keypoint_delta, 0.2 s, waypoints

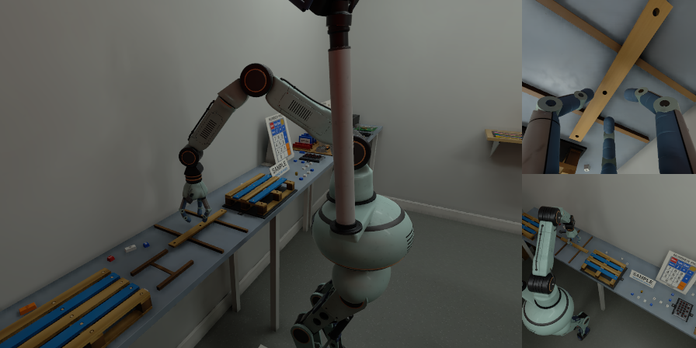R -256 575 1024, -1 100 0, -85 -1 52, 51, tips 0 -34 147, 29 17 147, -29 17 147. Base. Camera 1433, -1 37 93, 100 2 0

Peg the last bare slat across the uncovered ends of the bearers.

R501514500496501502504501498t500499500i500500500m499500500 B500500500
